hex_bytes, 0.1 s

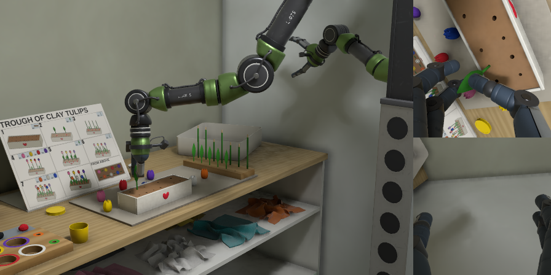R 352 198 2222, -60 12 79, -8 -99 9, 126, tips 0 -75 146, 12 74 147, -12 74 147. L -209 500 1595, -12 89 44, 20 46 -87, 2, tips 0 -7 135, 12 -36 147, -12 -17 149. Base. Camera 611, 0 23 97, 100 0 0

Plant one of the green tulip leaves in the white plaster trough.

7FC8007FE80080080000080080080080080080080080080080881E8278107F0808FF8800800800800800800800800800800800800
